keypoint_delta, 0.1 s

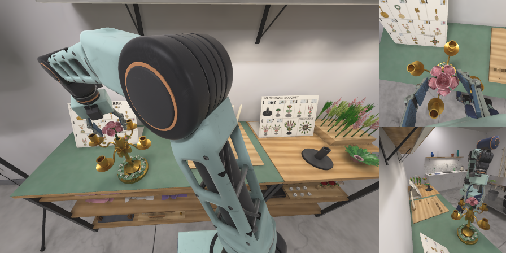R -330 354 406, -10 96 28, 90 -3 43, 82. Base. Camera 676, 0 64 77, 100 0 0

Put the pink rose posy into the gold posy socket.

R499505500507499503492501497 B500500500
